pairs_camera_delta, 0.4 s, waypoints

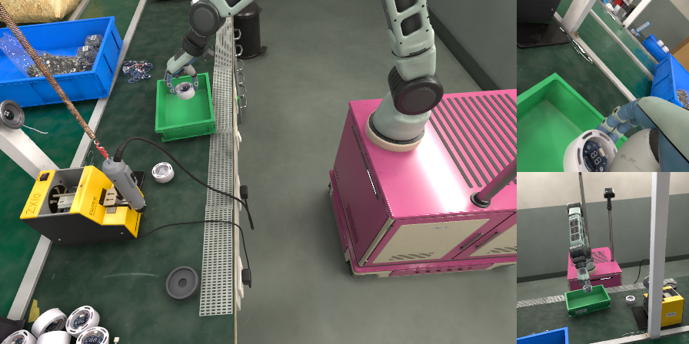R -217 -248 860, 4 60 80, -98 18 -8, 46, tips 12 10 104, 20 69 105, 5 68 105, -9 36 47, -18 35 43. Camera 638, -4 -60 -80

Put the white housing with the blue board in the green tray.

position x=-19 y=+0 z=+24 rotation rx=+0.0 ry=+0.2 rz=+0.3 grip=-15 thumb thumb_x=+2 thumb_y=+19 thumb_z=-3 index index_x=-1 index_y=-11 index_z=-1 middle middle_x=+0 middle_y=-10 middle_z=-2 ring ring_x=+0 ring_y=+0 ring_z=+0 little little_x=+0 little_y=+0 little_z=+0
